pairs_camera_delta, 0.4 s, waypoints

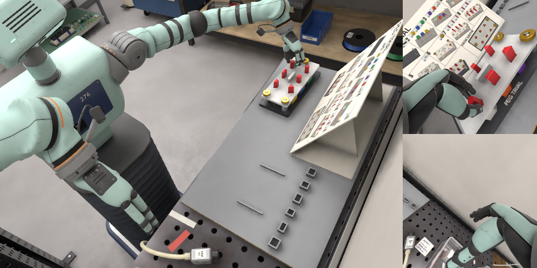R -117 127 525, 17 61 77, 75 43 -51, 81, tips 13 -10 103, 18 89 104, 3 89 105. L 335 -264 1134, 17 62 77, -61 -55 58, 21, tips 13 -23 105, 18 -56 105, 3 -56 105. Base. Camera 866, -18 -61 -78

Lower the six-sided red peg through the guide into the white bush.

R: position x=+0 y=+0 z=+0 rotation rx=+0.2 ry=+0.0 rz=-0.1 | L: position x=-6 y=-14 z=-16 grip=+12 thumb thumb_x=+0 thumb_y=+8 thumb_z=+0 index index_x=+0 index_y=-8 index_z=+0 middle middle_x=+0 middle_y=-8 middle_z=+0 | base forward=+0 left=+0 turn_left=+0.0
